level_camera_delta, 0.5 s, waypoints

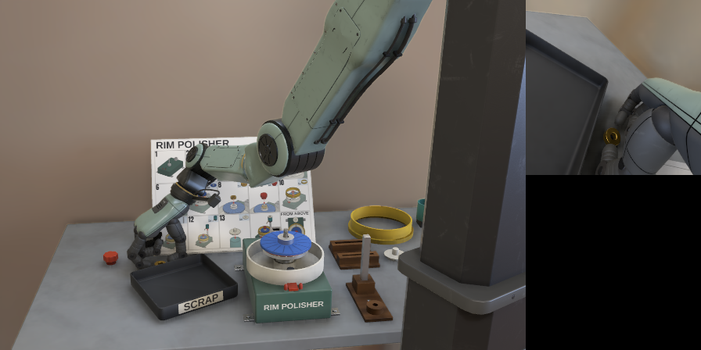R -234 641 1173, 0 100 -1, -92 0 -39, 20, tips 22 29 128, 23 84 130, 8 52 88, -13 49 79. Base. Camera 643, 0 34 94, 100 -1 0

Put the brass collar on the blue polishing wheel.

R500507500501500500499t500502500i500497501m500500502r500500502 B500500500
